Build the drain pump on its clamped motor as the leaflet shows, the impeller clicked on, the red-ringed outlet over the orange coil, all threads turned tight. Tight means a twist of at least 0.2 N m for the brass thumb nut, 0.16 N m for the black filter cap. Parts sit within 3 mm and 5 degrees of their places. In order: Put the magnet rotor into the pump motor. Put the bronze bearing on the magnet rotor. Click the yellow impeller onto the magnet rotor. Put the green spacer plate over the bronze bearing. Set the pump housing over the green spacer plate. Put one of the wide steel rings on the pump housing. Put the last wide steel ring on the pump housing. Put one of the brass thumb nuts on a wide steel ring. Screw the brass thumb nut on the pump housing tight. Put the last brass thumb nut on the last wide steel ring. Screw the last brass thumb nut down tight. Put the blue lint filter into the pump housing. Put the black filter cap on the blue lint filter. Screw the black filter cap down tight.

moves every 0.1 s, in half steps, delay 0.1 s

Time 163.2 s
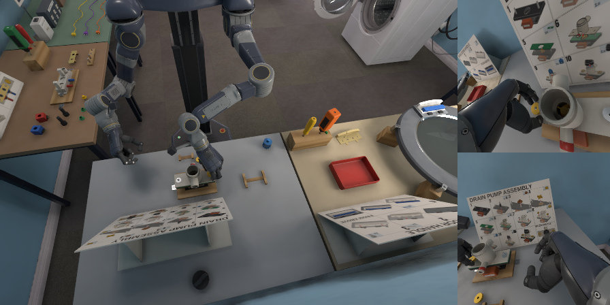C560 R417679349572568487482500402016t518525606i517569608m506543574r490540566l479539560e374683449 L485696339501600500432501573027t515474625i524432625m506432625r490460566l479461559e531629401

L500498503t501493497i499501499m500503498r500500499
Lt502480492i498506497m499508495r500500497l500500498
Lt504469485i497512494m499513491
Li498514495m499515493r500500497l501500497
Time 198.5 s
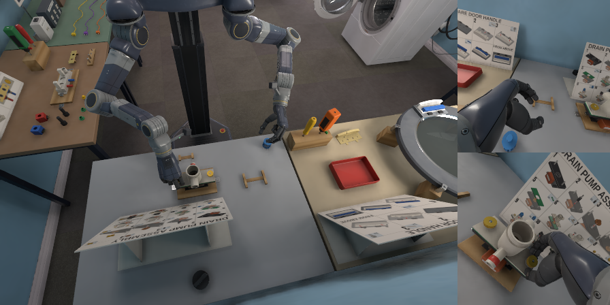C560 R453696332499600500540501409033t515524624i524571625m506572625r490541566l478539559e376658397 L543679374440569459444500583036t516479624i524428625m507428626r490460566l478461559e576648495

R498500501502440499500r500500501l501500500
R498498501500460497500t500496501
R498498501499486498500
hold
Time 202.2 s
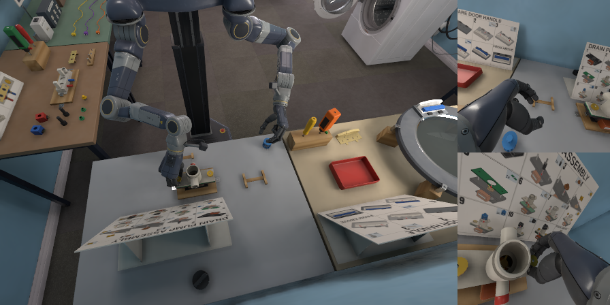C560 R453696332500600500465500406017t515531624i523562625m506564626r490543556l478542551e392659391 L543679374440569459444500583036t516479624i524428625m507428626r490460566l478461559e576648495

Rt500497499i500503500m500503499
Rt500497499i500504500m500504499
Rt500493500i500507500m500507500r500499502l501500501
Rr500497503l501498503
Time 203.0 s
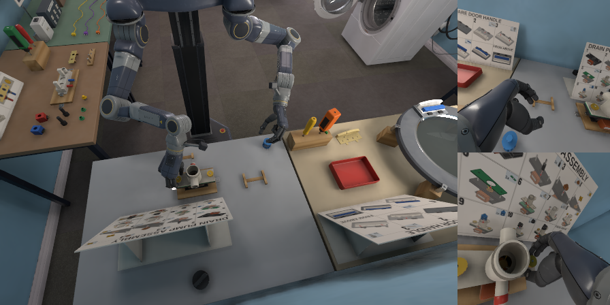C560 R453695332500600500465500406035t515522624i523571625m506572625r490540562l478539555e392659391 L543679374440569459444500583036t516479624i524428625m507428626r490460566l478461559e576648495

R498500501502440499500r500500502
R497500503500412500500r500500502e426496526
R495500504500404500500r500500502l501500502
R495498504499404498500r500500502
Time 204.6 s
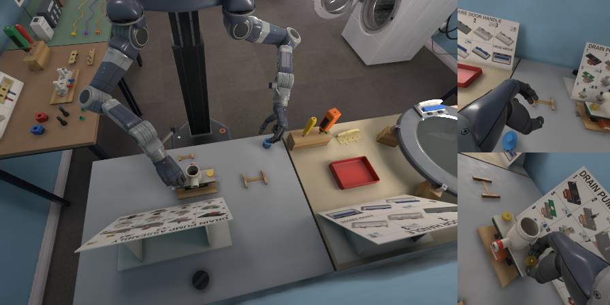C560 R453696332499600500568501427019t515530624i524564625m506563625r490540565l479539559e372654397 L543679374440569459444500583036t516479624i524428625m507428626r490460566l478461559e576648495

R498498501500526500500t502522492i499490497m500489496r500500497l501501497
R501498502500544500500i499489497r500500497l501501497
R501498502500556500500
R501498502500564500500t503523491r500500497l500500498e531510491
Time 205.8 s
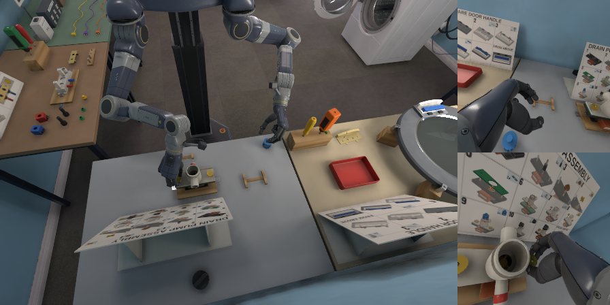C560 R453696332500600501466501406016t515532624i523563625m505563625r490542557l479541551e392659391 L543679374440569459444500583036t516479624i524428625m507428626r490460566l478461559e576648495

Rt503525490i498488496m500488495
Rt503521492i498490497m500490496r500501499
Rt501512496i499494498m500494497
Rt500501500i500499500m500499500r500499500
Rt500499500i500501500m500501500r500499501
Rt500498500i500502500m500502500
R500498503t500498500i500504500m500504500
Rt500493500i500507500m500507500r500500502l500499501
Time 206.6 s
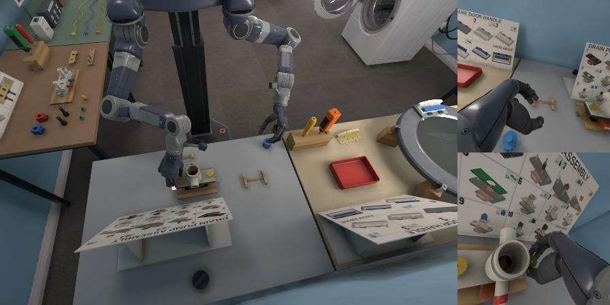C560 R453696332500600501466501406022t515528624i524565625m505565625r490541557l478542551e392659391 L543679374440569459444500583036t516479624i524428625m507428626r490460566l478461559e576648495

Ri500507500m500507500r500499504l500498505
Ri500504500m501504500r500499503l500499504
Ri500501500r500499506l501498504
Rl501499504
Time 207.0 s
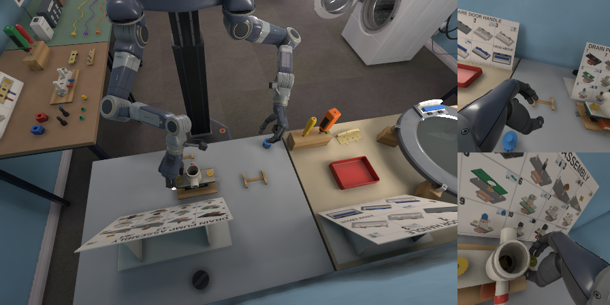C560 R453695332500600501466501406035t515522624i524572625m506572625r490540560l478540555e392659391 L543679374440569459444500583036t516479624i524428625m507428626r490460566l478461559e576648495

R498500501499482498500r500500504l501499504
R497500503500444500500r500500502e447496514
R495500504500416500500r500500502
R494498502500404500500l500500501
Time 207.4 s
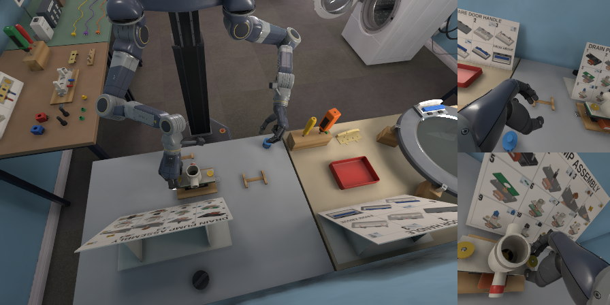C560 R453696332499600501501501400035t515522624i524572625m506572625r490540565l479539559e383658394 L543679374440568459444500583036t516479624i524428625m507428626r490460566l478461559e576648495

R497498503500402500500e437482520
R497498500500404497500
R497498500500422497500
R497496500497458497500
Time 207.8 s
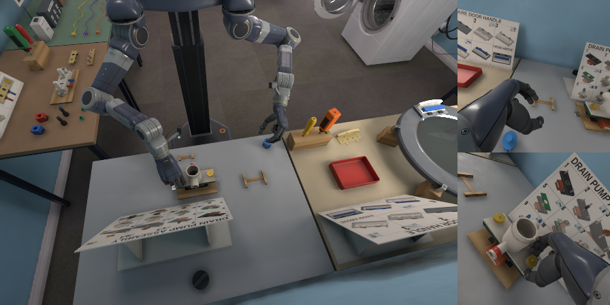C560 R453696333499600501564501423035t515522624i524572625m506572625r490540566l479539560e373654396 L543679374440569459444500583036t516479624i524428625m507428626r490460566l478461559e576648495

hold
hold
Rt500506500i500493500m500493500
Rt500512500i500488500m500488500
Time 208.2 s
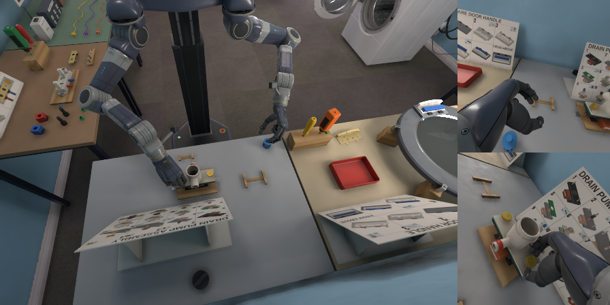C560 R453695332500600500568500427035t515522624i524572625m506572625r490540566l479539560e372654397 L543679374440569459444500583036t516479624i524428625m507428626r490460566l478461559e576648495

Ri500488500m500488500
Rt500510500i500494500m500495500
Rt501503499i499498499m500497498
Rt502516494i498493497m499491495r500500498l500501498
Rt503528488i497486494m499485492r500500497l501500497
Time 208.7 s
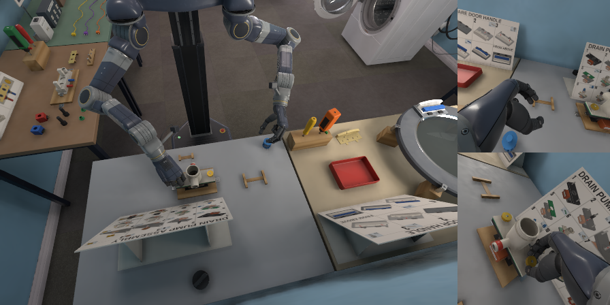C560 R453695332500600500568500426019t515529625i524562626m507564626r490540566l479539560e372654397 L543679374440569459444500583036t516479624i524428625m507428626r490460566l478461559e576648495

Rt504532486i497483494m499483492l501500497
R498498501500506500500m499483492r500500497l501501497
R498498501500524500500i498484494r500500497l501500498e505500496
R498498501500542500500r500500497l500500498
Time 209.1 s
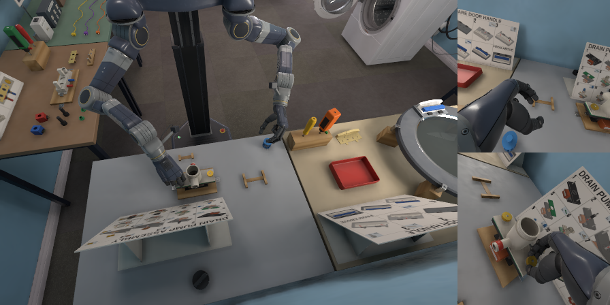C560 R453696332500600500567500425016t515531624i523561625m506563625r490540563l479539556e372655397 L543679374440569459444500583036t516479624i524428625m507428626r490460566l478461559e576648495

R498498501500554500500r500500497l500500498
R498498501500564500500
R500498503500570500500t503531486r500501497l500501498e542510485
R501498502500572500500
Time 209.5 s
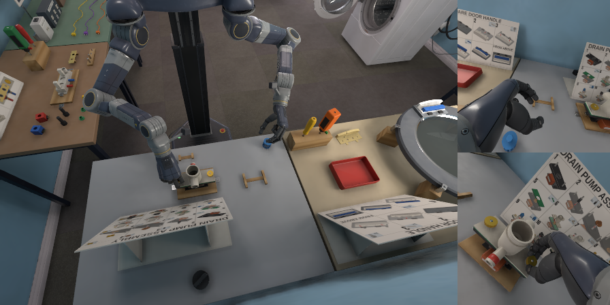C560 R453696332500600500533500406016t515531624i524561625m506563625r490540559l479540554e376657396 L543679374440569459444500583036t516479624i524428625m507428626r490460566l478461559e576648495

R500498500500568500500
R498498501500562500500r499501499l500501499e554500477
R498498501500554500500
R498498501500540500500
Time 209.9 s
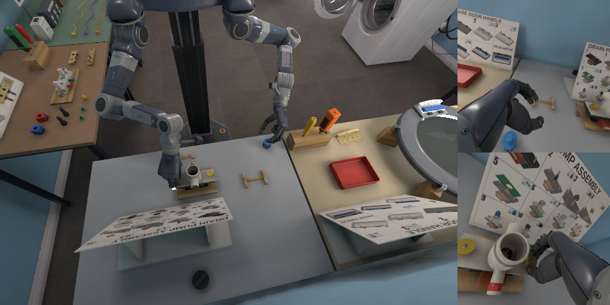C560 R453696332500600500483500401016t515532624i524561625m506563625r490541557l479541552e387659392 L543679374440569459444500583036t516479624i524428625m507428626r490460566l478461559e576648495

R500498503500520500500r500501499l500501499
hold
hold
hold
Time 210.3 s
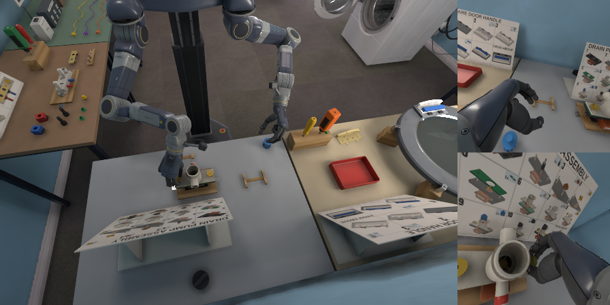C560 R453696332500600500465500406016t514532624i524561625m506563625r490542556l478542551e392659391 L543679374440569459444500583036t516479624i524428625m507428626r490460566l478461559e576648495

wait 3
Rt503529488m500483493r500501500
Rt501515495i498493497m500492497
Rt500499500i500501500m499500500r500499500
Rt500498500i500502500m499501500r500499500
Rt500497500i500502500m500502500
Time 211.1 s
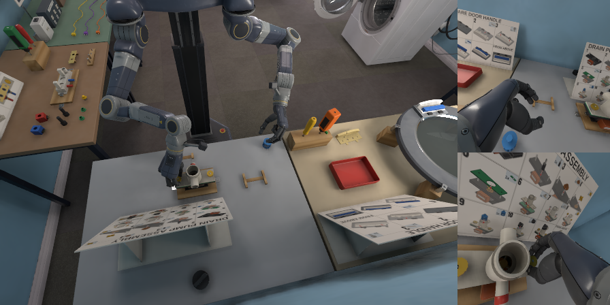C560 R453696332500600500465500406019t514530624i524562625m505565626r490542556l478542551e392659391 L543679374440569459444500583036t516479624i524428625m507428626r490460566l478461559e576648495

Rt500497500i500503500m500503500
Rt501492500i500509500m500508499r500499502l500499502
Rt501493500m501508499r500499503l500499503
Rm501504500r500499507l501498506
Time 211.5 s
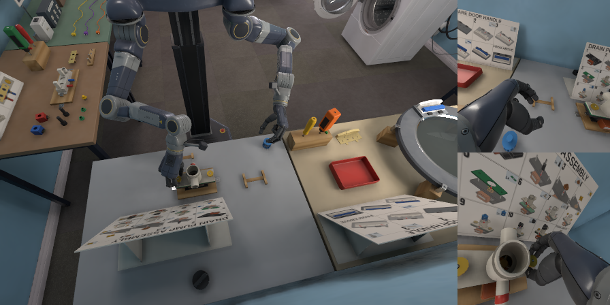C560 R453695332500600500465500406031t514524624i524569625m505571625r490541557l478541552e392659390 L543679375440569459444500583036t516479624i524428625m507428626r490460566l478461559e576648495

Rt500499500i499501500m501499500l500499503
Rm500498500r500500504
R497500500500474500500r500500502l500500502
R496500501500436500500r500500502e443494515
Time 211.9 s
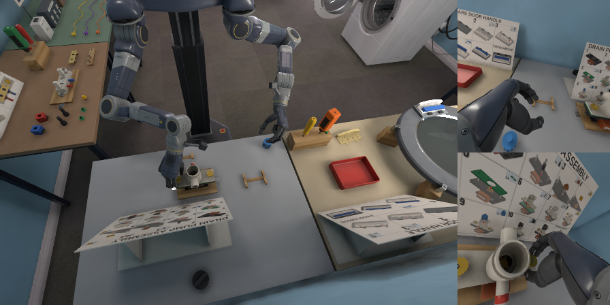C560 R454696332500600500468500405035t515522624i524572625m506572625r490540563l478540556e392659391 L543679374440569459444500583036t516479624i524428625m507428626r490460566l478461559e576648495

R495498504500412500500r500500502
R495498504500404500500l500500502
R497498503500404500500r500500501e441482519
R498498501499408498500
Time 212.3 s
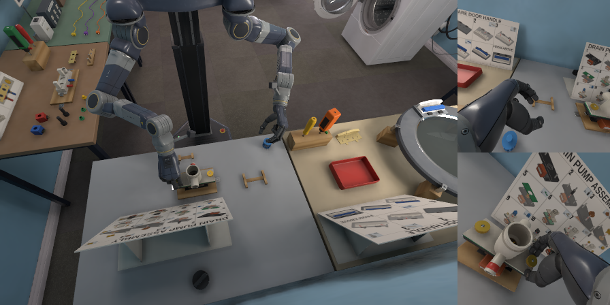C560 R453696333499600501540501408035t515522624i523571625m506572625r490540566l478540559e376656396 L543679375440569459444500583036t516479624i524428625m507428626r490460566l478461559e576648495

R497496500500428497500l501499501
R497498500500462497500
hold
hold
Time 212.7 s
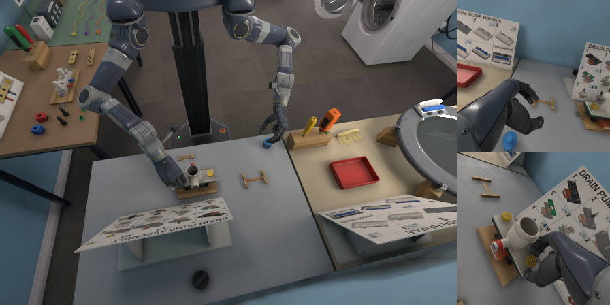C560 R453696332500600500568501427035t515522624i523571625m506572625r490540566l479539560e372654396 L543679374440569459444500583036t516479624i524428625m507428626r490460566l478461559e576648495

R500498503t500507500i500493500m500493500
Rt500511500i500488500m500488500
Rt500511500i500488500m500488500
Rt500509500i500494500m500495500
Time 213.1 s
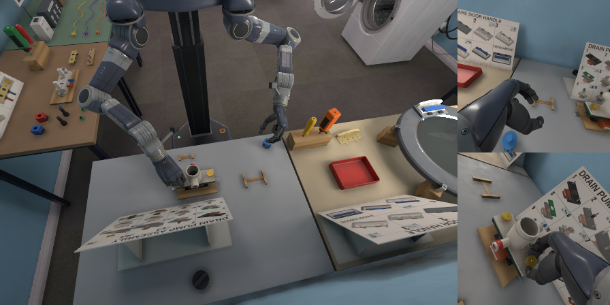C560 R453695332500600500568500426020t515529625i524563626m506564626r490540566l479539560e372654397 L543679374440569459444500583036t516479624i524428625m507428626r490460566l478461559e576648495

Rt501509497i499495498m500496498r500500499l500500499
Rt503521492i498490496m500491495r500500497l500500497
Rt504532485i497484493m499485492
Rt504531487r500500497l501500497
R500498503500508500500t504532486i497482493m499484492r500500497l501501498
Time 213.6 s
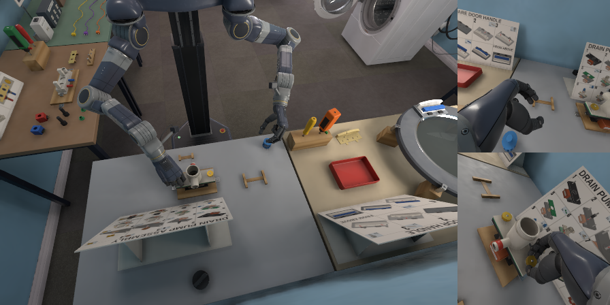C560 R453696332500600501568501426017t515531624i524562625m506563625r490540563l479539557e372654397 L543679374440569459444500583036t516479624i524428625m507428626r490460566l478461559e576648495

R500498503500526500500m500484493r500500497l501501498
R498498501500542500500r500500497l500500498e512506496
R498498501498556501500r500500497l500500498
R498498501498564501500t503529488i498485495l500500498
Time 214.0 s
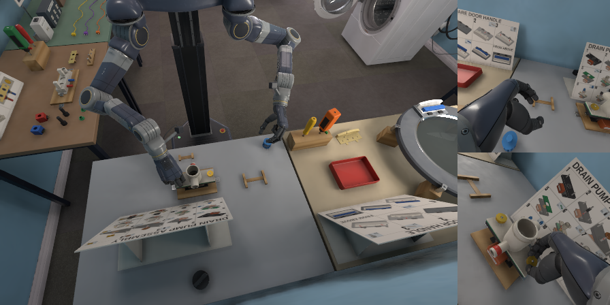C560 R453696333500600501554501416016t516531624i523561625m507563625r490540560l479540555e373655396 L543679374440569459444500583036t516479624i524428625m507428626r490460566l478461559e576648495

R498498501500570500500t501522493i499489497m499487495r500501497l500501498
R498498501500572500500l500501498e549504478
R498500501500568500500t502522492
R498500501500562500500r499501499l500501499
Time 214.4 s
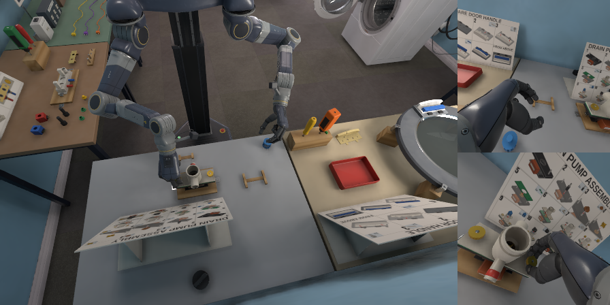C560 R453695332500600500499500400016t515531624i525560625m507563626r491541557l479541552e384658393 L543679374440569459444500583036t516479624i524428625m507428626r490460566l478461559e576648495

R497500503500554500500
R497500503500538500500r499502499
hold
R497498503501504502500t503525490i497488495m498485493
